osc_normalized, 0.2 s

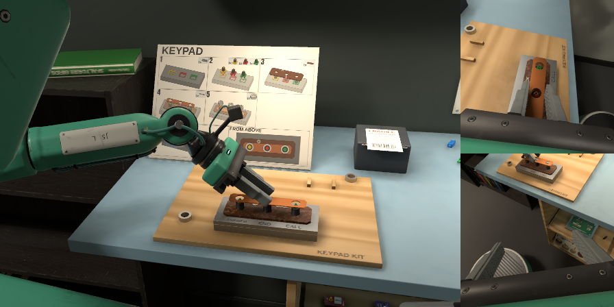R 374 -320 184, 49 54 -68, 72 -69 -4, 110. L 661 -52 79, 7 -79 -62, -100 -9 0, 25. Camera 0 -205 523, 84 28 -46, 30 -95 -3

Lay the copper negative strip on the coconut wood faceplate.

[0.000, 0.000, 0.000, 0.000, 0.000, 0.000, -1.00, 0.003, -0.003, -0.037, 0.002, 0.001, -0.014, 1.00]
